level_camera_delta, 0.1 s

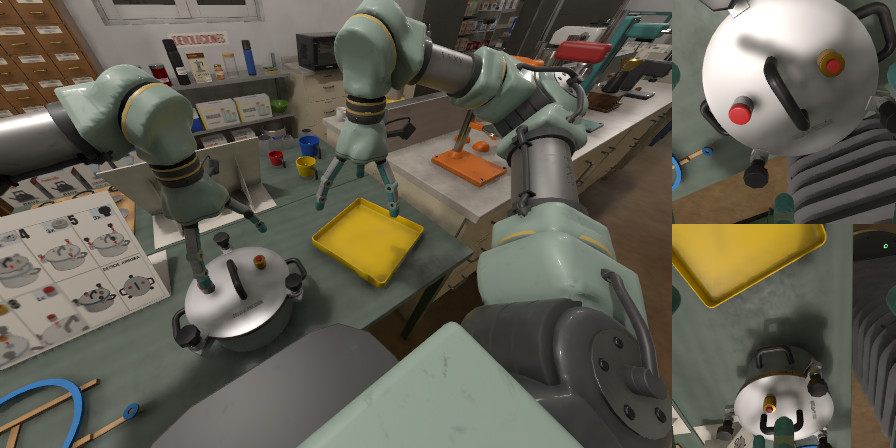R 45 276 368, 0 100 0, -13 0 -99, 142, tips 0 -82 147, 71 41 147, -71 41 147. L -223 329 282, 0 100 0, 84 0 54, 142, tips 0 82 147, 71 -41 147, -71 -41 147. Base. Head -32 44. Camera 574, 0 70 71, 100 0 0

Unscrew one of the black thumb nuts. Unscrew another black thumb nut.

R502502505499500500500 L502502504500500500500
